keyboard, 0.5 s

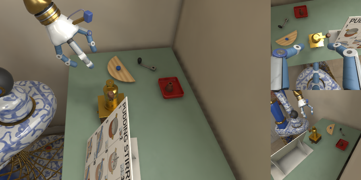R -142 396 471, 44 90 1, -43 22 -87, 73, tips 0 -44 146, 39 22 146, -39 23 146. Base. Camera 699, 3 75 66, 100 -4 0

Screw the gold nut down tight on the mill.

esc
